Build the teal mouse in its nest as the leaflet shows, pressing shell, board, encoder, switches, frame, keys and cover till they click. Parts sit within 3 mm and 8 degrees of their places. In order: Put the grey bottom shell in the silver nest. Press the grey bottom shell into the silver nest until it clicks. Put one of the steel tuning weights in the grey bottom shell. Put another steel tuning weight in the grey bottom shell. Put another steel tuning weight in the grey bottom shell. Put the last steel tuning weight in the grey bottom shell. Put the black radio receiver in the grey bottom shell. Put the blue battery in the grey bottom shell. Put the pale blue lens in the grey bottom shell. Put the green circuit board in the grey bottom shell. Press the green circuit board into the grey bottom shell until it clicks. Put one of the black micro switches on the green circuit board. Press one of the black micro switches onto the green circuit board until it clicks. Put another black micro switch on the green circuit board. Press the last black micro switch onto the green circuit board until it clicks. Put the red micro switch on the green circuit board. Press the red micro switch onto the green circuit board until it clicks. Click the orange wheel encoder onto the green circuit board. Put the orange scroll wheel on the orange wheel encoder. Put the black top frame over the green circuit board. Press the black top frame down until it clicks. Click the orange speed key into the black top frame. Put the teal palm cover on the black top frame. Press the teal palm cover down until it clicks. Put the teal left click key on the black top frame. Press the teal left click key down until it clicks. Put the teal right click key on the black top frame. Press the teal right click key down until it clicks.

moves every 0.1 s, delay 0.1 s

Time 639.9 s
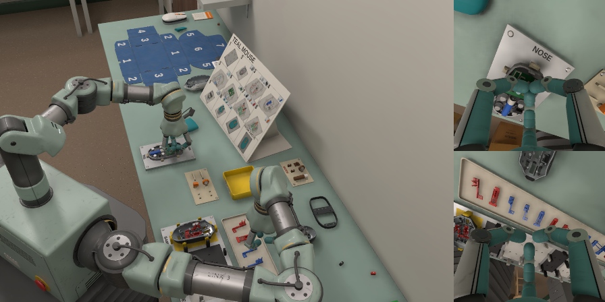C545 R528763427500600501527501404013t500486632i512507632m487507633e536709356 L459790543500600498598500481002t500509632i508496632m492496632e392716525

Lt500499500
Lt500498500
Li497503498m504501498
Lt500499500i498501499m502501499
Lt500500499i500501500m500501500
Lt500502500i501499500m499499500
Lt500504500i503499500m497498500
Lt500505500i504498500m496497500
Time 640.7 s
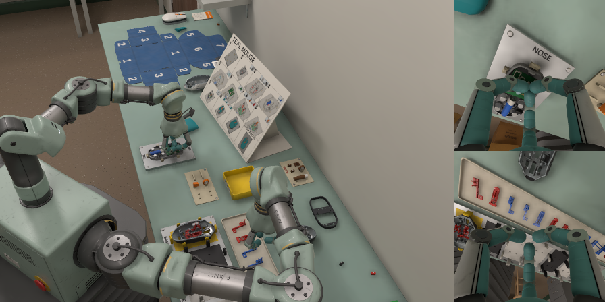C545 R528763427500600501527501404013t500486632i512507632m487507633e536709356 L459790543500600498598500481004t500510632i509495632m491496633e392716525

Lt500505500i505497500m495497500
Li503498500
hold
L498496499
L498493499
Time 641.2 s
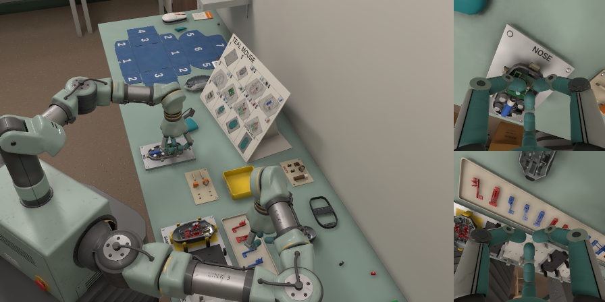C545 R528763427500600501527501404013t500486632i512507632m487507633e536709356 L459790543500600498598500481015t500515632i513493632m486492633e392716525

L496489502
L492487508501500499500
L490486510502500499500
L492486508
L495489504
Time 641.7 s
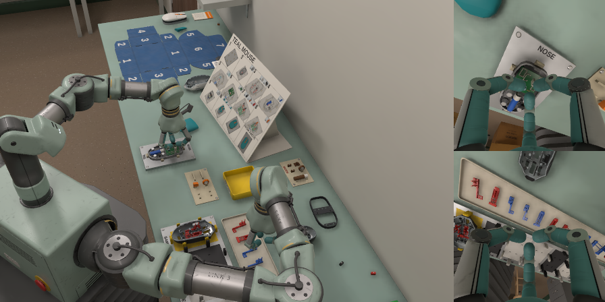C545 R528763427500600501527501404013t500486632i512507632m487507633e536709356 L457786546500600500598500481015t500515632i514493632m486492633e391714526

L498493500
hold
hold
hold
Lt500511507i492504503m510506502
Lt500538512i513492509m511506502
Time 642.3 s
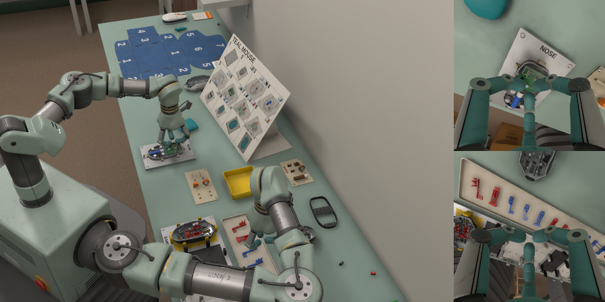C545 R528763427500600501527501404013t500486632i512507632m487507633e536709356 L457784546500600500598500481015t500516632i513493632m486492633e390713526

Lt500538510i522487509m511506501
Lt500528505i523486508m509505501
Li524486505m505503503
Lt500504501i520489503m501501505
Lt500502501i517491502m498499506
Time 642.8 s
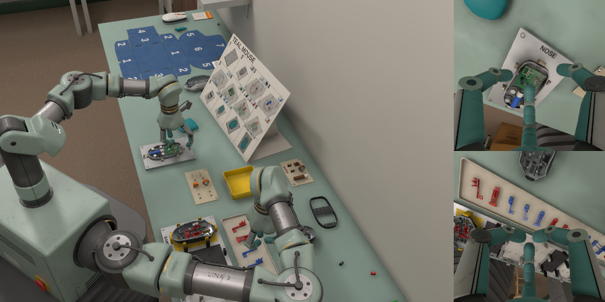C545 R528763427500600501527501404013t500486632i512507632m487507633e536709356 L457784546500600500598500481049t500556645i536479644m499500637e390713526

Lt500504501i512493501m495497506
Lt500506501m495497506
hold
Li502499500
hold
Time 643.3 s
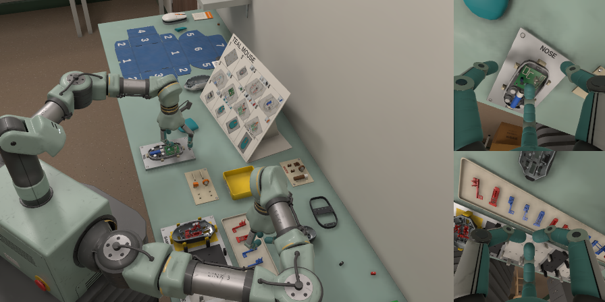C545 R528763427500600501527501404013t500486632i512507632m487507633e536709356 L457784546500600500598500481073t500563646i555468646m493496646e390713526

hold
L498501500
L498503500
L498505500
L499505500
L499505500
L499505500
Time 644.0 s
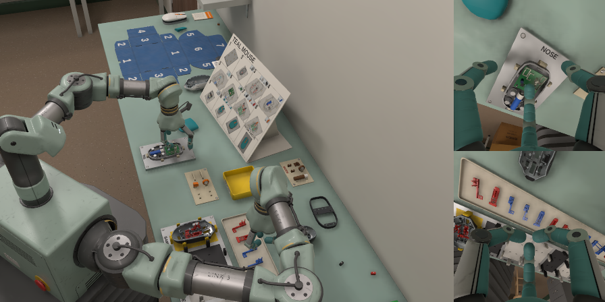C545 R528763427500600501527501404013t500486632i512507632m487507633e536709356 L457786546500600500598500481074t500563646i555468646m493496646e390714526

L498505499
L498504499
L498504499
L499504500
L499504500
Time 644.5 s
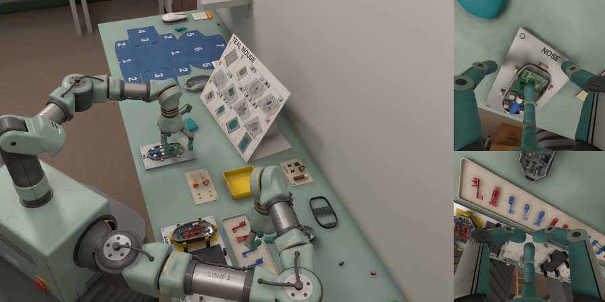C545 R528763427500600501527501404013t500486632i512507632m487507633e536709356 L457788546500600500598500481073t500563646i555468646m493496646e390715526

L499505500m499499501
L499507500
L499509500m497498502
L499510500m496498503
L499512501m495498504
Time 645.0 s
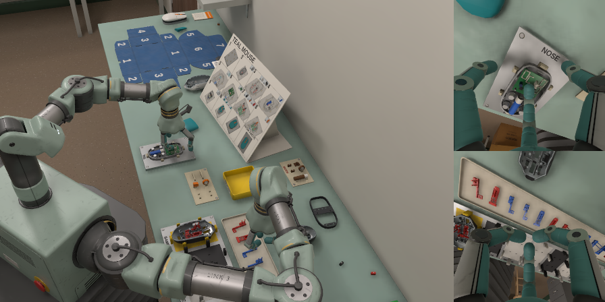C545 R528763427500600501527501404013t500486632i512507632m487507633e536709357 L457788546501600500598499481073t500563646i555468646m494496645e390716526

L498513501m494499505
L498514501m494500505
Lm494501505
Lm493502505
L499510502m491502505
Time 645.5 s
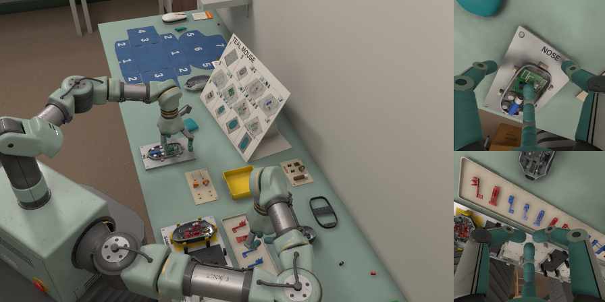C545 R527763426500600501527501404013t500486632i512507632m487507633e536709357 L457789546501600500598499481072t500563646i555468646m495496645e391716526

L499505502m489501506
L500500501m487500506
L500496500m487499506
L499496499m487498504
Lm489498503
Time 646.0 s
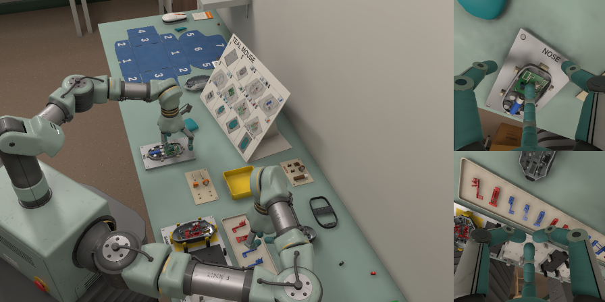C545 R528763427500600501527501404013t500486632i512507632m487507633e536709357 L457788547500600500598500481075t500563646i555468646m491496649e391715526

Lm493498500
Lm500497497
L498499499500500500500m507497495
hold
hold
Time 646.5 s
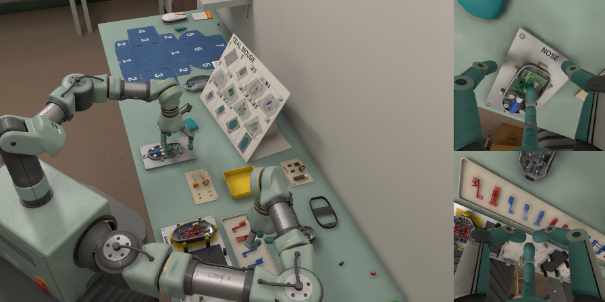C545 R528763427500600501527501404013t500486632i512507632m487507633e536709356 L457787546500600500598500481077t500563646i555468646m489494646e390715526

hold
R503499500500501500500t500496500i504502500m497502500 L498495499t500486500i492504500m494498488
R510499499500503500500 L498490499t500483500i489506500
R522499500500506500500 L496482499t500485500i489506500
R534498500500509500500 L493474498t500488495i489506500
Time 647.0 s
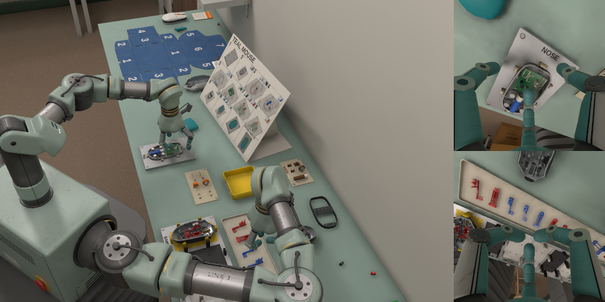C545 R529763427500600501526501403018t500483632i515508632m485508632e536709356 L457786546500600500598500481065t500552647i549472646m489493635e390714526

R549498501500512500500 L483464497500501500500t500488491i489506496
R560499501500515499500 L471456495t500488488i490506493
R568502501500517499500 L454453492500502500500t500488491i489507488
R572506501499518499500 L441455489500502500500t500491495i490506490
R572513501499518499500 L430462488500503500500t500494498i490506494
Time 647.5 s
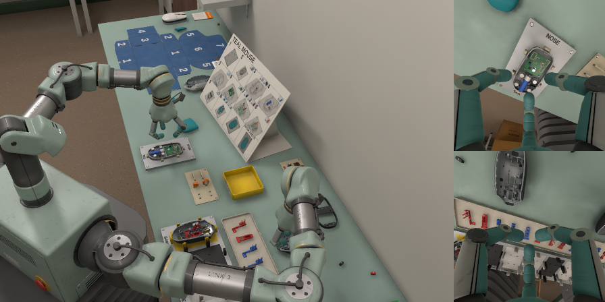C545 R552764427499600501506501400021t500482632i516509632m484509633e537709359 L447771545500600501598500480039t500530634i530483637m486491633e375702530

R570522501499517499500 L424471487t500496499i491505497
R561531500500515499500 L421481486499503500500t500497500i490506499
R551537500500513499500 L421489485499503500500t500496500i495503500
R536537500500509499500 L420495485499503501500t500495500i495503500
R523533500500506499500 L420498485499503501500t500494500i496502500
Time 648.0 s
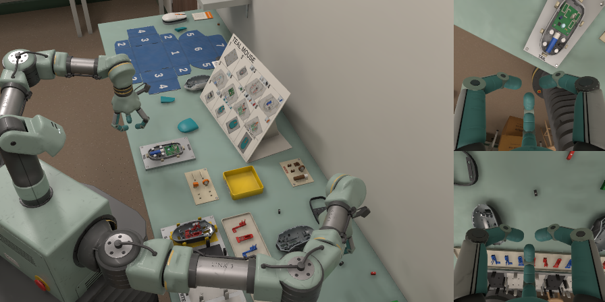C545 R578775427499600500484500401021t500482632i516509632m484509633e539713370 L417761540501600501597499476025t500524633i518490633m486491633e343697529

R511525500 L420499486499503501500t500495500
R504516500 L421500486499503500500t500499499i497501498m502502498
R500508500 L425499486500503500500t500496497i492504495m507505495
L431500487t500498500i501500500m499500500
L443499489500502501500t500499501i502499502
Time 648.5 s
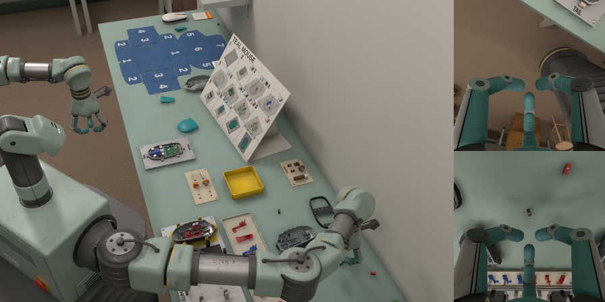C545 R583784427500600500481500402021t500482632i516509632m484509633e539716373 L385761535501600500596499472013t500517631i511493630m489494630e312700519

L456500492
L472501494
L484501497
L493503498500501500500
L497505499
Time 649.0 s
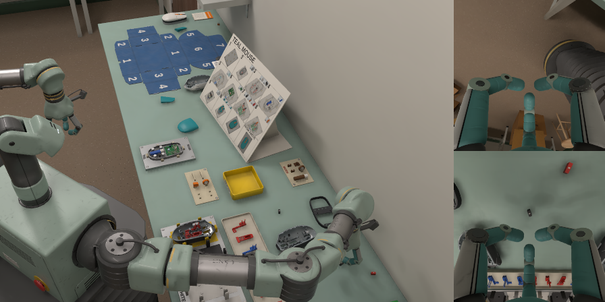C545 R583784428500600500481500402021t500482632i516509632m484509633e539716373 L370762532500600500595500470018t500517633i514491633m485492632e302703512

L499505499
hold
hold
hold
hold
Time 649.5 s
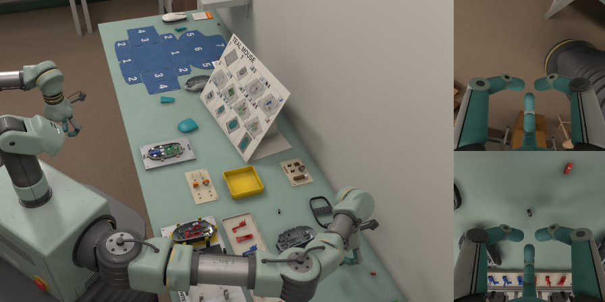C545 R583784428500600500481500402021t500482632i516509632m484509633e539716373 L370763532500600500595500470018t500517633i514491633m485492632e302703512

R500499499500503500500
R500499499500505500500
R500499500500510500500
R501498501500515499500
R502498502500521499500
R502498502500527500500
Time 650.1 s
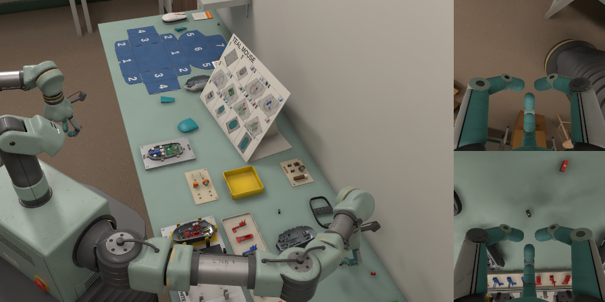C545 R583784428500600500471500404021t500482632i516509632m484509633e539717373 L370763532500600500595500470018t500517633i514491633m485492632e302703512

R503499503501534500500
R503499503501539500500
R504499504500542499500
R504499503500543500500
R504501504500541500500
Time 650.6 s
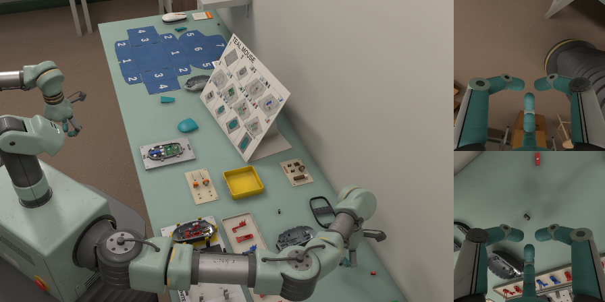C545 R585784429500600500427500432021t500482632i516509632m484509633e539718376 L370763532500600500595500470018t500517633i514491633m485491632e302703512

R504504503500539500500
R503509503500534500500
R503513502500530499500
R502517501500523499500
R501520501500517499500
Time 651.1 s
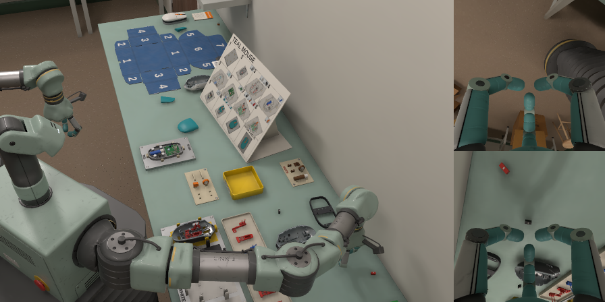C545 R587787431500600500404500473021t500482632i516509632m484509633e539720379 L370763532500600500595500470018t500517633i514491633m485492632e302703512

R500519501500511500500
R499517500
R499512500
R499508499
hold
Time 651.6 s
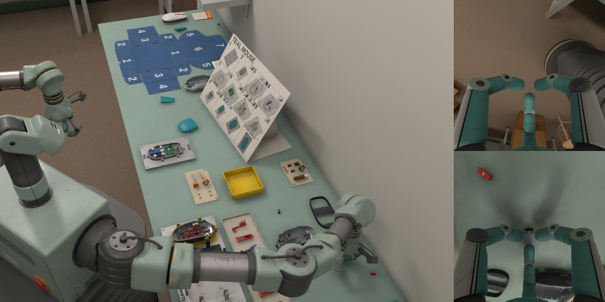C545 R587794431500600500401500489021t500482632i516509632m484509633e539724381 L370763532500600500595500470018t500517633i514491633m485492632e302703512

hold
hold
hold
Rt500505500i496498500m504498500
hold
Ri496498500m504498500
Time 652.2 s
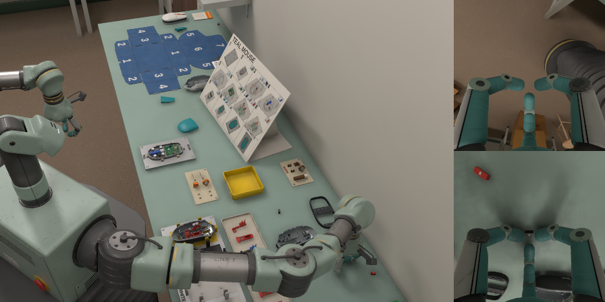C545 R587796431500600500401500489015t500485632i514508633m487508633e538725381 L370763532500600500595500470018t500517633i514491633m485492632e302703512

Rt500499500i499500499m501500499
Rt500501499i497497497m503499498
hold
R499497499t500503498m502498498
R499493499
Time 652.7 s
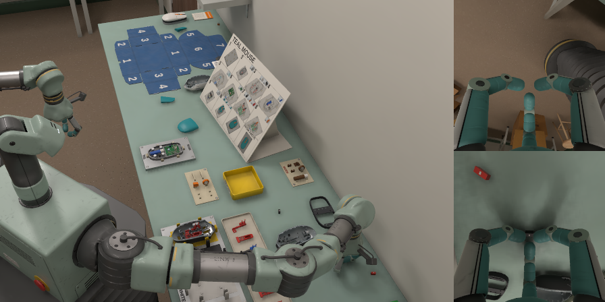C545 R587795431500600500401500489012t500485632i513508632m490506631e538725381 L370763532500600500595500470018t500517633i514491633m485492632e302703512

R498486500501499500500
R497477501501497500500m501500500
R491467504500491500500
R482459509500483500500
R469457516500471500500
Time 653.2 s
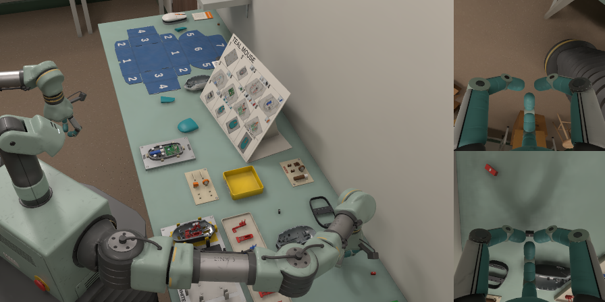C545 R586788432500600500401500483011t500485632i513508632m491505630e539722379 L370763532500600500595500470018t500517633i514491633m485492632e302703512

R457461524500458500500
R447469529500447500500
R441479533500440500500
R437488535500437500500
R435494536499436500500
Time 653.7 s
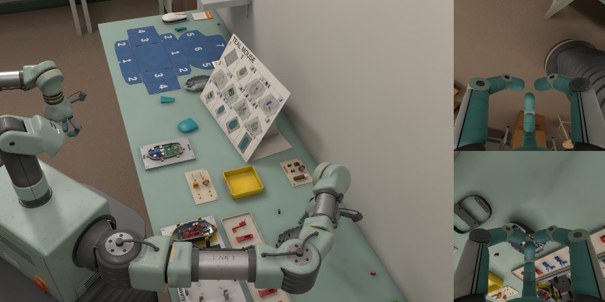C545 R565775445501600501439501421011t500485632i513508632m491505630e539714378 L370763532500600500595500470018t500517633i514491633m485492632e302703512

R435497536499435500500i498496499
R435498536500435500500e499491530 Le501500501
R435499536500435500500
R435499536500435500500
R436499536500435500500
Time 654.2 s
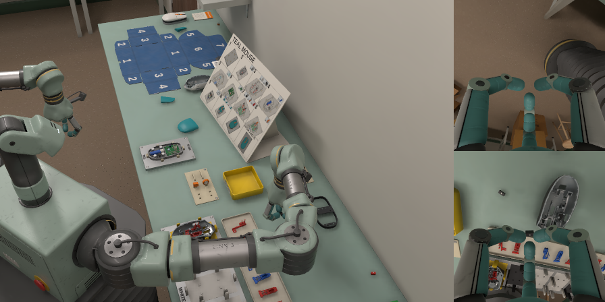C545 R541774459501600500517500402011t500485632i513508633m491505630e539711386 L370763532500600500595500470018t500517633i514491633m485492632e302704512

R436499535500436501500
R441499533500440501500
R447499529500447500500
R458499522500457500500
R470498516500469500500
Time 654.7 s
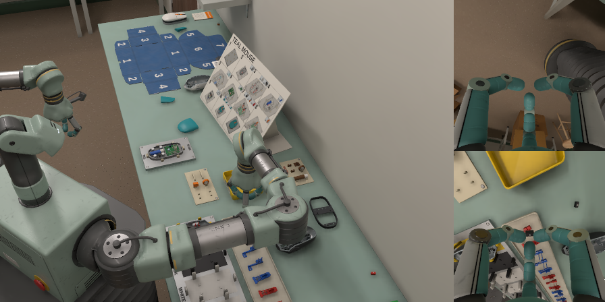C545 R517775473501600500586499448011t500485632i513508633m491505630e536708403 L370763532500600500595500470018t500517633i514491633m485491632e302704512

R482498509500481500500
hold
hold
hold
hold
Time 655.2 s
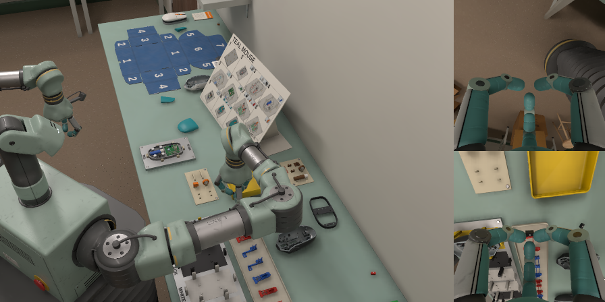C545 R511774476501600500595499469011t500485632i513508633m491505630e534707410 L370763532500600500595500470018t500517633i514491633m485492632e302704512

B502503500
B509512498
Ri498495497 B518525495
B526537493
R496500506499500500500 B531544492
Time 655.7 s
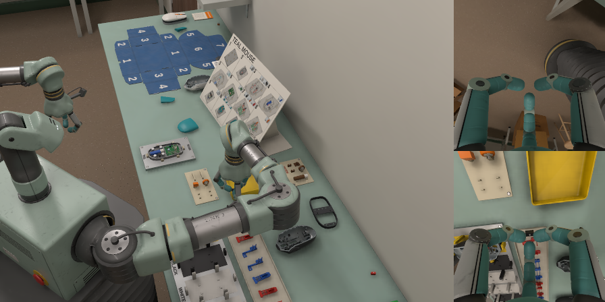C545 R508774484500600501595500467012t500485632i514508633m491505630e530707419 L368762542500600501595500468018t500517633i514491633m485491632e300704524

B533546492
B531543492
B525536493
B517524495
B507511498
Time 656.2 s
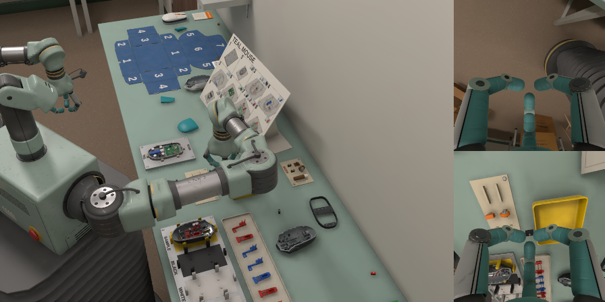C545 R501775507501600500594499465012t500485632i515507633m491505630e522707438 L362764569501600500594499466018t500517633i514491633m485491632e294703550

hold
Rt500502499i496497497
hold
hold
hold
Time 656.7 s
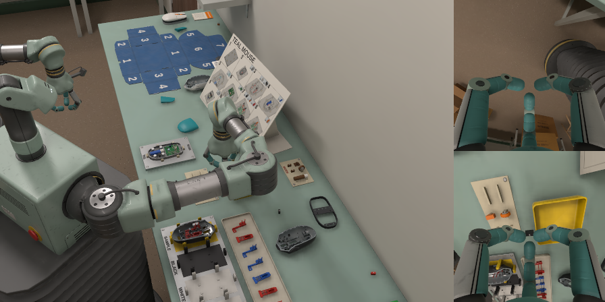C545 R501774505500600501594500465012t500485632i514508633m491505630e522707439 L362763567500600501594500466018t500517633i514491633m485491632e294703550

hold
hold
hold
hold
hold
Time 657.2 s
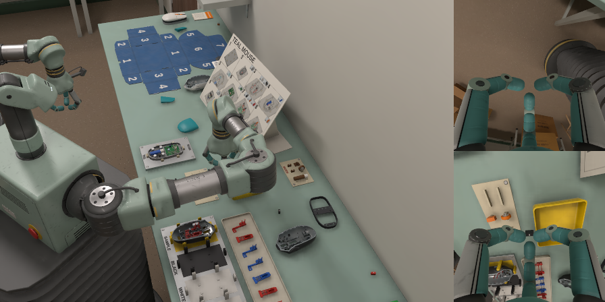C545 R501774506500600500594500465012t500485632i514508633m491505630e521707439 L362763568500600500594500466018t500517633i514491633m485491632e293704550

hold
R495499503
R490499507500499500500
R479499516500497500500
R469499525500495500500
